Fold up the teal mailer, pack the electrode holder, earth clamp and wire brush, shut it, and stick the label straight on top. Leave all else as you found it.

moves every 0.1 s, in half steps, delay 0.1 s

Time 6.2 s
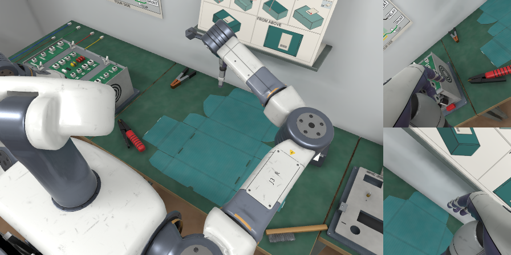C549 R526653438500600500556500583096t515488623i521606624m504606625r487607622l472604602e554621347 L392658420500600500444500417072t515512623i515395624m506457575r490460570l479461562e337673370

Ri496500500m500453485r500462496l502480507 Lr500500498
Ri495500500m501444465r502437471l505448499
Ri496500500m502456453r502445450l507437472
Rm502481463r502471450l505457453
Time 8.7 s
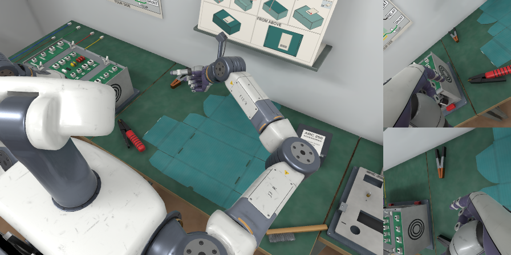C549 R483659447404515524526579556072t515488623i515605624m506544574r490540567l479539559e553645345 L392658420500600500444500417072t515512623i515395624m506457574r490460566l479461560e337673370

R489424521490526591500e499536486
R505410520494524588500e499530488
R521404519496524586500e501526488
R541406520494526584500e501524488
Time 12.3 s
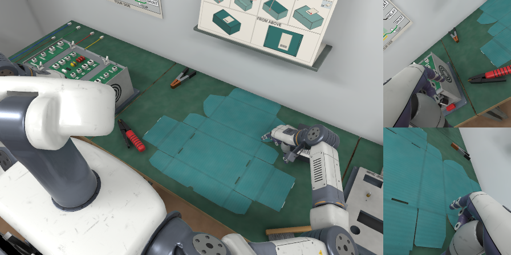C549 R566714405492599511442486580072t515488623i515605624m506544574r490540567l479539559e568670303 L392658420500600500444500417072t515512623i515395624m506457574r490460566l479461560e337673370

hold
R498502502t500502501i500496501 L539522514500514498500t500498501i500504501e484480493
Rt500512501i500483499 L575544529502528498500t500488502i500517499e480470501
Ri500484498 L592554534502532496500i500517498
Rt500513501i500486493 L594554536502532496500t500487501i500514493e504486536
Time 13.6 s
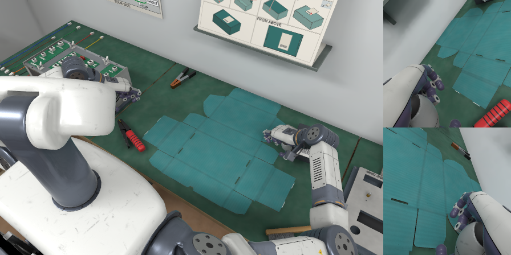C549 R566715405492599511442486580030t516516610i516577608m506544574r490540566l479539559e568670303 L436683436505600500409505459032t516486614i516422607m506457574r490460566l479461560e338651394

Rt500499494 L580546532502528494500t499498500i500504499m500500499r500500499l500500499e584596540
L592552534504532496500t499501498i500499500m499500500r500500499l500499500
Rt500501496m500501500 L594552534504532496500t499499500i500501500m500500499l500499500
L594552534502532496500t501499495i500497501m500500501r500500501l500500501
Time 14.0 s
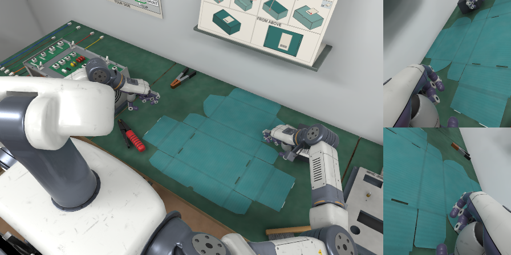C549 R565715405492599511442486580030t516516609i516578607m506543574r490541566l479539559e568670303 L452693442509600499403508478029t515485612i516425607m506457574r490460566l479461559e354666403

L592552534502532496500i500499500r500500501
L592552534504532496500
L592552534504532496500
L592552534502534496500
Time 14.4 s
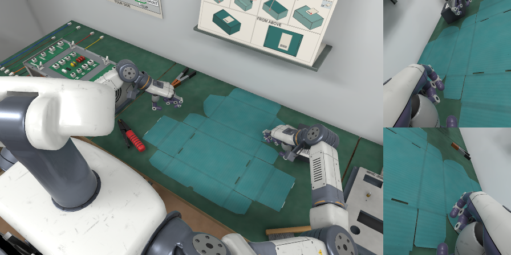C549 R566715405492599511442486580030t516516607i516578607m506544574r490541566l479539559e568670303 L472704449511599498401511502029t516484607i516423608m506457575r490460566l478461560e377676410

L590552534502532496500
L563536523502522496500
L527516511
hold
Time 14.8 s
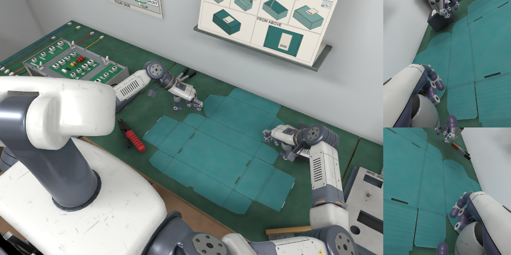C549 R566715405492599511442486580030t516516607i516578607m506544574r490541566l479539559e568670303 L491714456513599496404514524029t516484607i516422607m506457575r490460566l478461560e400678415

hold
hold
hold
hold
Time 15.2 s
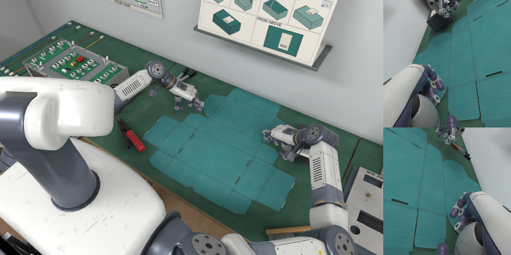C549 R565714405492599511442486580030t516516607i516578607m506544574r490541566l479539559e568670303 L491714456513599496404514524029t516484607i516423607m506457575r490460566l478461560e401678415

R502500500 L500500500
hold
hold
hold
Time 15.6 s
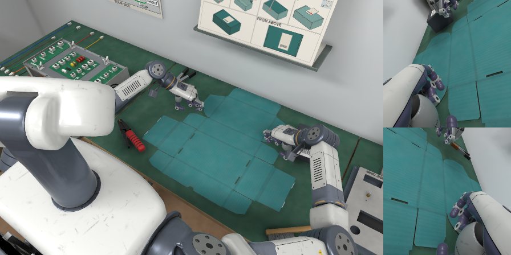C549 R566715405492599511442486580030t516516607i516578607m506544574r490541566l479539559e568670303 L491714456513599496404514524029t516484607i516423607m506457575r490460566l478461560e401678415

hold
Le488484511
Le479468521
Le477462523
L500500500e481464521
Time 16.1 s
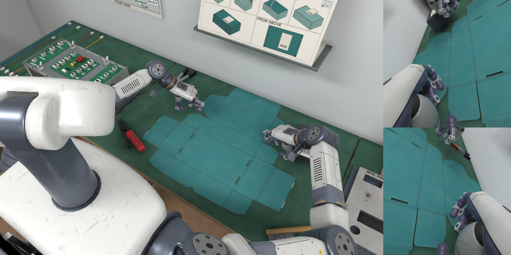C549 R566715405492599511442486580030t516516607i516578607m506544574r490541566l479539559e568670303 L491714456513599496404514524029t516484607i516422607m506457575r490460566l478461560e398675417

Le483462521
Le485462519
Le489470515
hold
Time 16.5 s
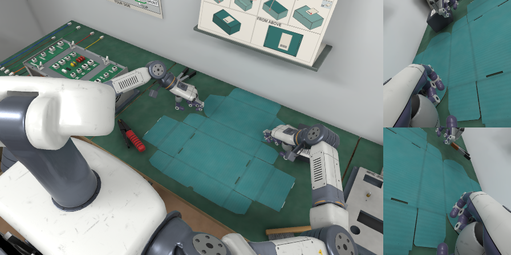C549 R566715405492599511442486580030t516516607i516578607m506544574r490541566l479539559e568670303 L491714456513599496404514524029t516484607i516422607m506457575r490460566l478461560e395666421

hold
hold
hold
R500516500 L500518500
R500532500500500498500 L500534500
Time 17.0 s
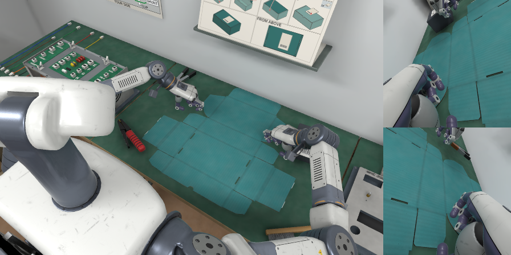C549 R566715405492599511442486580030t516516607i516578607m506544574r490541566l479539559e568670303 L491714456513599496404514524029t516484607i516422607m506457575r490460566l478461560e394665422

R498540500 L502540500500502500500
R500538498 L502536502
R500530498 L500530500
R500520500 L500522500
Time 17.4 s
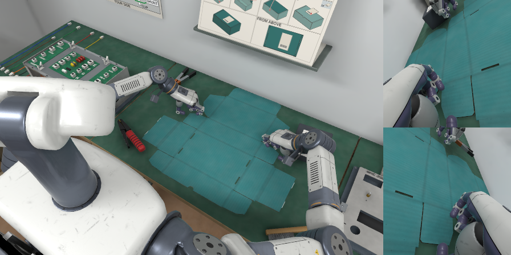C549 R566722405492599511442487580030t516516607i516578607m506544574r490541566l479539559e566673304 L491722456513599496404514525029t516484607i516422607m506457575r490460566l478461560e396668421

R500516500 L500516500
R500516500 L500514500
L500510500
hold
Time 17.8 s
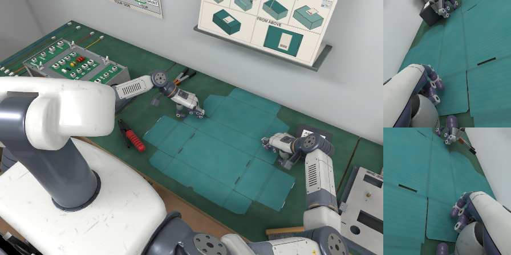C549 R566726405492599511442486580030t516516607i516578607m506544574r490541566l479539559e565674304 L491726456513599496404514525029t516484607i516422607m506457575r490460566l478461560e397669420

R500506500
L500506500500500500500
hold
R498506502 L502506498
R492504506 L508504494t499501500
R484502511 L514502491
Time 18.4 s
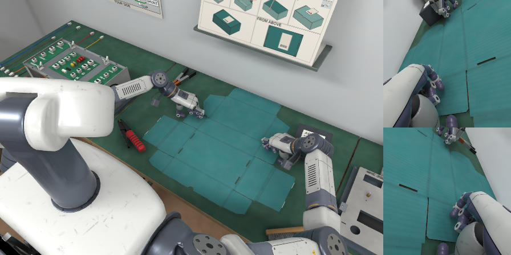C549 R566726405493599511442487580030t516516607i516578607m506544574r490541566l479539559e565674304 L491726456513599497404514525029t516484607i516422607m506457575r490460566l478461560e397670420

R486502511 L514502493
R492500506502502502500 L508502496
R494500504t500501500 L506500496
R494498504t500502499 Lt501498499
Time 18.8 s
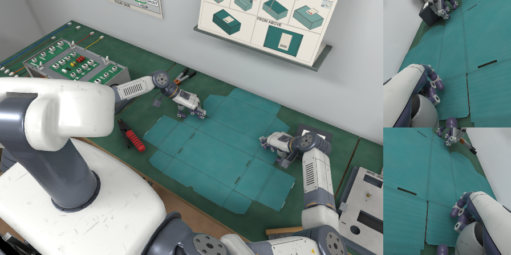C549 R564725406493599511442487581032t515514607i516578607m506544574r490541566l479539559e565674305 L492725455513599497404513525031t515486607i516422607m506457575r490460566l478461560e398670420

R496494504 L506496496t501497499
R496490504502502502500t501503499 L506490496498498496500
R494484504504504502500 L506484496498496496500e492492502
R492480504504504504500 L508480496498496496500t502497498e490490502
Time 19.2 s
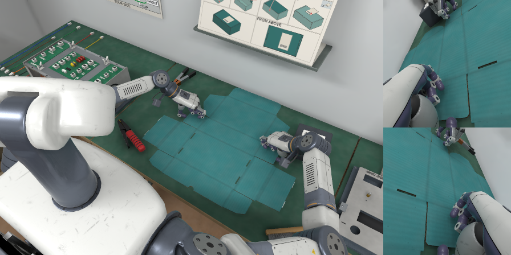C549 R564725406493599512443486581032t515514608i516578607m506544574r490541566l479539559e565674304 L493725455514599497404514524031t515486608i516422607m506457575r490460566l478461560e397670420

R490476506504504504500t502504498 L510476494500496494500
R490474508504506504500t503504498 L512474491500494494500t502496498
R486470511506508504500 L516470489498494494500t502496498
R481466513508508506500t503504498 L519468487498492492500
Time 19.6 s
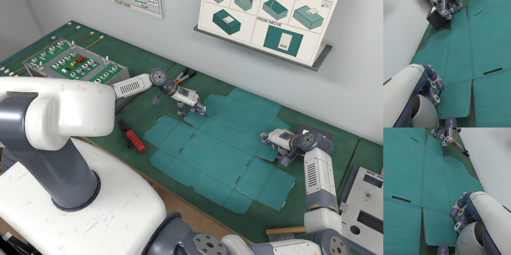C549 R564720407492599515446483583031t515515608i516578607m506544574r490541566l479539559e566674302 L493720455517599497404517521030t515485607i516422607m506457575r490460566l478461560e395668421

R477468517508508506500t503504498e504496494 L525468485498492490500
R473472521506508506500e504496498 L529472483498492490500t503497499
R469476525508510506500 L533476480496490490500
R467480528508510508500 L537480478496488490500
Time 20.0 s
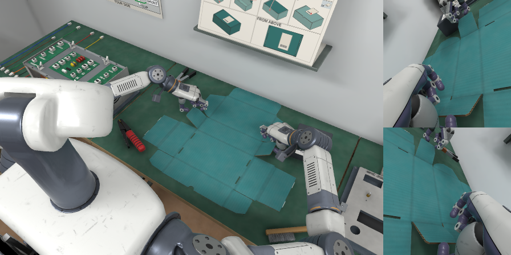C549 R561712409490597520452477584028t516518606i516578607m506544574r490541566l479539559e567672301 L496712453523597498404523516028t516482606i516422607m506457575r490460566l478461560e393667421

R463484528508512508500t502499500 L541484476498488490500t502500500
R461488530510512506500 L543490474500488490500t501502500
R461500530512512505500t501497501 L541502472499488488500
R463514530512514505500t500497501 L541514474499488486500t499503501
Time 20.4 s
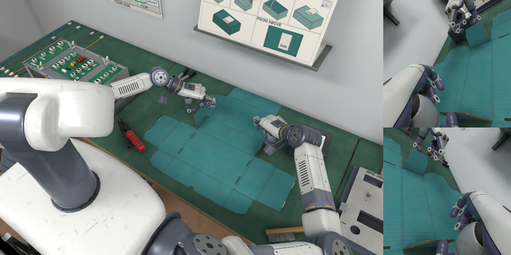C549 R554707415488595527459470586027t518519606i516578607m506544574r490541566l479539559e566674301 L504707449529596498405529507026t518481606i516422607m506457575r490460566l478461560e393667421

R461528530512514505500t499496501 L543528474499486486500t499504501e509522488
R461538532512516505500t498495501 L543540474499484486500
R465534528514516505500 L539536476499484486500t499503500
R473534519514514503500t499498500 L527536481501486486500t499502500
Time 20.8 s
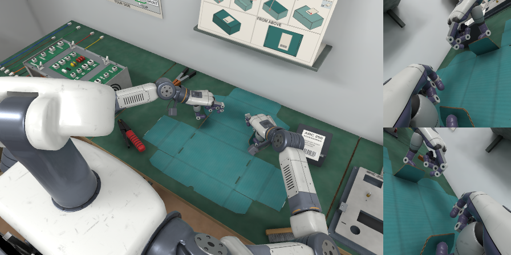C549 R546711422488592536470461587030t517516607i516578607m506544574r490541566l479539559e561679302 L514711444539592501408539497029t517484607i516422607m506457575r490460566l478461560e395672418

R481538513514514503500t499499500 L517538485501486486500
R486540509514514503500 L514538491501486486500
R494528504508510502500 L508526498502490492500
R498502502502502500500 L502502500502498498500
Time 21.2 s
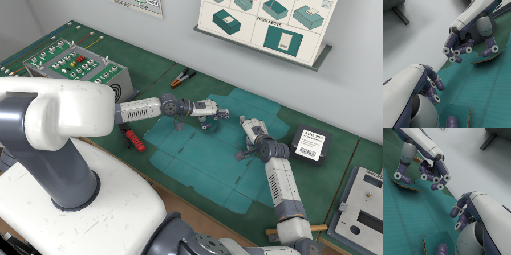C549 R541718425489588547480452585031t516515607i516578607m506544574r490541566l479539559e555687301 L518718440547588506413548488030t516485607i516422607m506457575r490460566l478461560e396679413

R498458500494492496500 L500458496500508506500t500500499
R496420496486484495500t500501499 L498420494499516514500t500499499
R501406484482478495500 L486406495499524518500
R511420467482474495500t500501500 L466420498499526520500t500499500
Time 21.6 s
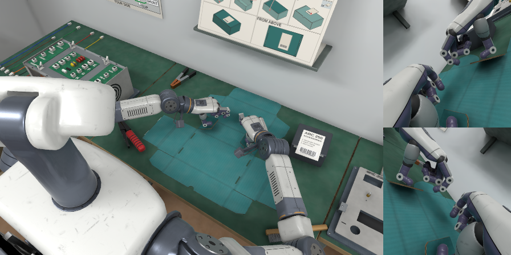C549 R540711425489590543475456586031t516515607i516578607m506544574r490541566l479539559e558683302 L518711440544590505411544492030t516485607i516422607m506457575r490460566l478461560e397675416

R527448445484472495500 L436450507501528518500
R543480424486472495500 L413482514501528514500
R550500414488472495500 L403498517501528514500
R552506412488472495500 L399504517501528514500
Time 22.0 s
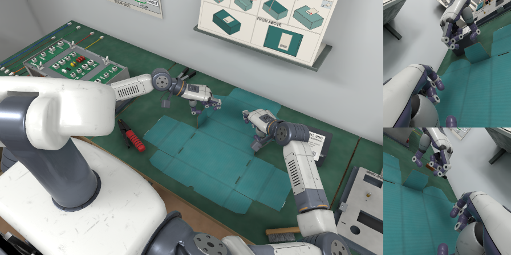C549 R546700413486595530457468584030t516516607i516578608m506544574r490541566l479539559e567673299 L506700441533595498406533510029t516484607i516422607m506457575r490460566l478461560e390666421

R546512408488474495500 L398512511501526512500
R538516408490476494500 L400518503501524512500
R528524407490478492500 L402524493503522512500e443480489
R522530405490480492500 L403528486503520512500
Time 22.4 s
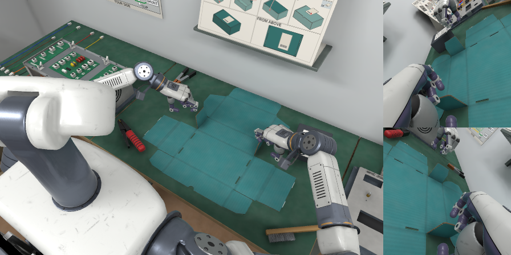C549 R555702394486597520441476577030t516516607i516578608m506544574r490541566l479539559e571669287 L484702442523597494407524528029t516484607i516422607m506457575r490460566l478461560e378662420

R518532403492482492500 L403532482503518512500
R516532403492482494500 L407534480504518510500
R514534407492482494500e505474438 L409534480504518510500
R512538415492484494500 L415538480502516510500
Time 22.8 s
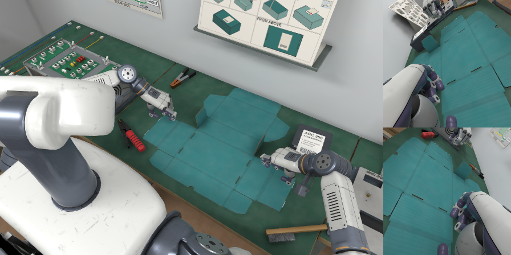C549 R559708373490599512429484569030t516516607i516578608m506544574r490541566l479539559e572666273 L463708439515599494410516542029t516484607i516422607m506457575r490460566l478461560e365658415

R509552442492490494500 L441552487502510510500
R505562470494494494500 L470562493502506508500
R502542490 L490542498
R502516498 L498516500
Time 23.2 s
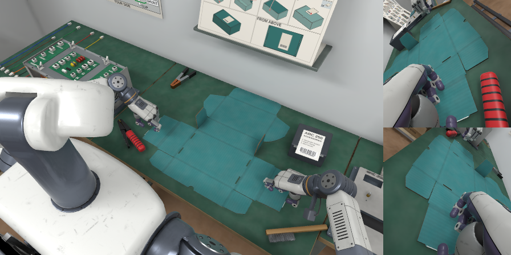C549 R561719360494600507423491564030t516516607i516578608m506544574r490541566l479539559e572664265 L450719436508600496413509549029t516484607i516422607m506457575r490460566l478461560e359658412

hold
hold
hold
hold
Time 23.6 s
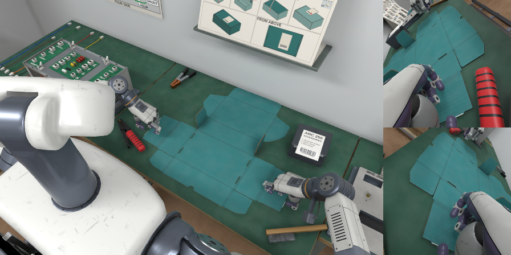C549 R561721359494600506423491563030t516516607i516578607m506544574r490541566l479539559e571664265 L450720436508600496414509550029t516484607i516422607m506457575r490460566l478461560e359658412

R500500502 L502500502
R498498502
hold
hold
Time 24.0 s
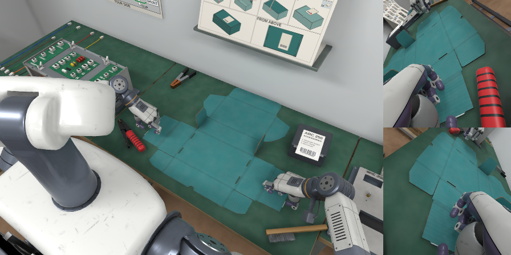C549 R561721360494600506423491563030t516516607i516578608m506544574r490541566l479539559e571664265 L450721436508600496414509550029t516484607i516422607m506457575r490460566l478461560e359658412

hold
R502512500 L500512500
R504522500498500500500 L500522500
R504528500 L500528498500498502500
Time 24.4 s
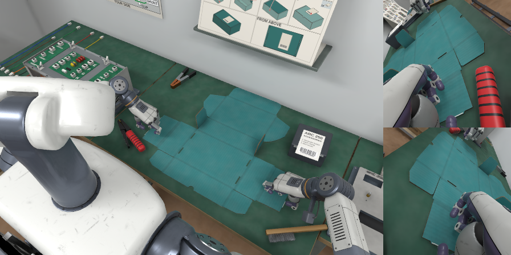C549 R561722360494600506423492564030t516516607i516578608m506544574r490541566l479539559e571664265 L450722436508600496414509550029t516484607i516422607m506457575r490460566l478461560e360659412

R504526500498498500500 L502526500
R502518500 L502518498
R498508502 L504508496
R492502506 L508502494
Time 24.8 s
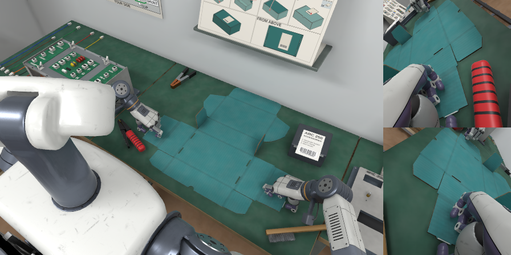C549 R562726360494600505423492563030t516516607i516578608m506544574r490541566l479539559e571667267 L450726436507600496413508549029t516484607i516422607m506457575r490460566l478461560e361661411

R488502509 L512502493e504498504
L508502496
R496500502 L504500496
R496500502
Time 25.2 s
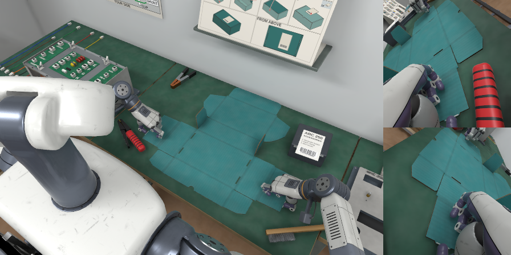C549 R561726360494600504423493563031t516515607i516578608m506544574r490541566l479539559e570667267 L451726435506600496413507549030t516484607i516422607m506457575r490460566l478461560e361660412

R496498502 L504498498
R496494502 L504494498
R498488502t501502499 L504488498t501499499
R496484502 L504484498
R494480502 L504480498
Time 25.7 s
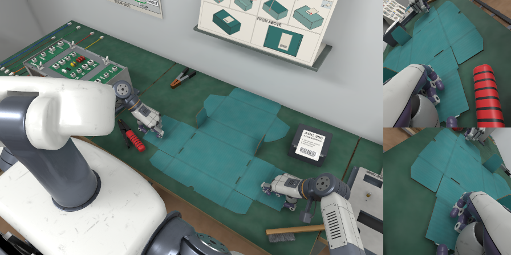C549 R561725361494600504423493563031t516515608i516578608m506544574r490541566l479539559e571667267 L452725435506600496413507549030t516485608i516422607m506457575r490460566l478461560e361660412

R492476504502500502500t500502498 L506476494500500498500
R492472506t500503498 L510472492498500496500t500498499
R486468509502500504500t499503498 L514468491
R482464511502500504500 L517466487498500496500t500497498
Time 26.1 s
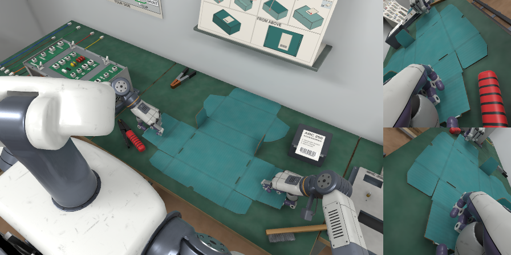C549 R560720361494600505423492563031t517515607i516578607m506544574r490541566l479539559e571665267 L452720435508600496413508549031t516486608i516422607m506457575r490460566l478461560e360658412

R479464515504500506500t499503498 L521464485498500496500
R473466519t499503498 L527466481496500496500t499496498
R467470524 L535468476t499496498
R461474526t499503498 L539474472
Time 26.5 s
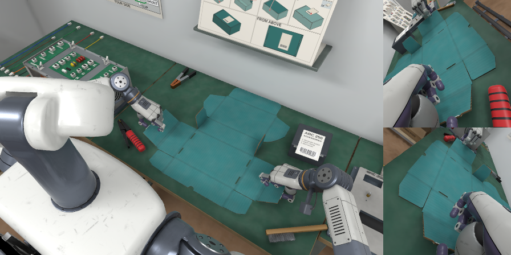C549 R557712363491599507423489563031t516516607i516578608m506544574r490541566l479539559e572664267 L455713432509599495413511548031t516485607i516422607m506457575r490460566l478461560e360657413

R455482530 L545482470498502498500
R454490534e501508528 L549490470
R450498536 L553500468
R450506538502500504500t500498500 L554508465498500498500t500501500e531516511
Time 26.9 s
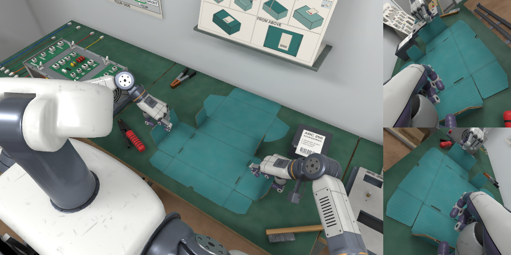C549 R549706368491599507423489563027t516519606i516578607m506544574r490541566l479539559e573664272 L463706427510599495413511549026t516481606i516422607m506457575r490460566l478461560e364658415

R454520534506500510500t499497501 L549520470494500490500t500502500e522520503
R463530528511500516500t499496501 L539530476489500482500t500503501
R471536521515500519500t499495501 L531536481487500479500t500505501
R475530519517500521500t500496501 L527532485487500477500t500505501
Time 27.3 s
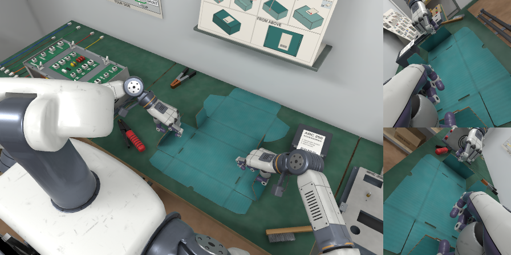C549 R539709375486598511424482562027t515519606i516578607m506544574r490541566l479539559e571669277 L473709420516598491414518548026t516480606i516422607m506457575r490460566l478461560e369662416

R479526515519500521500t500497500 L521526485487500475500
R480530511519500521500 L517528487487498475500
R484536511517500521500 L516536489487500477500
R486540509513500517500 L514540491489500480500
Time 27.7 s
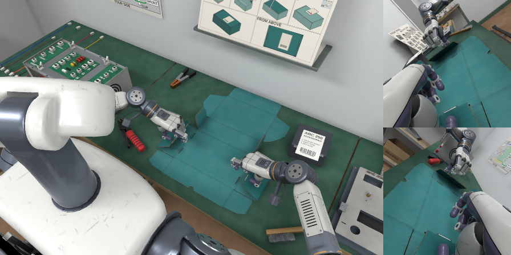C549 R533715379471593524428463559031t515515607i516578607m506544574r490541566l479539559e566677275 L479715416533593482419537545030t516485607i516422607m506457575r490460566l478461560e369670411

R492526506508500510500t501500500 L508526494493500488500
R496504502502500502500 L504504496498500498500
R496466502494500492500 L504466498506500510500
R494432506485500483500 L508432496513500521500
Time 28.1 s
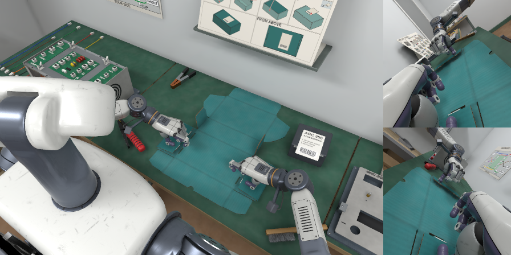C549 R531719380464589529431454556031t515515607i516578608m506544574r490541566l479539559e562681275 L481719415541589477423547543030t515485607i516422607m506457575r490460566l478461560e371675408

R494414508481500477500t501501499 L510414496515500525500
R492420504481500477500 L508420496513500525500t501500499e514442541
R496448502 L504450498509500516500
R498482502496500496500 L500480500t500499500
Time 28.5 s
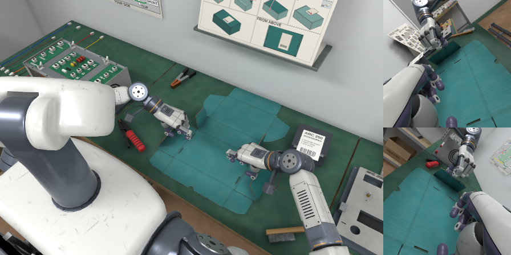C549 R531704381478596518426472561030t516516607i516578607m506544574r490541566l479539559e569672280 L482704414525596486416529547030t516485607i516422607m506457575r490460566l478461560e372664416

R500498500
R500500500
hold
hold
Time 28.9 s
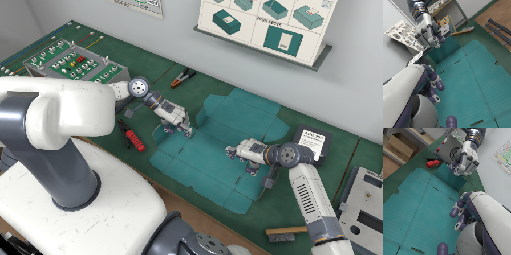C549 R530701381480597516425474561030t516516607i516578607m506544574r490541566l479539559e570671281 L482701414523597488416526547029t516484607i516422607m506457575r490460566l478461560e372662417

hold
L502500498
hold
hold
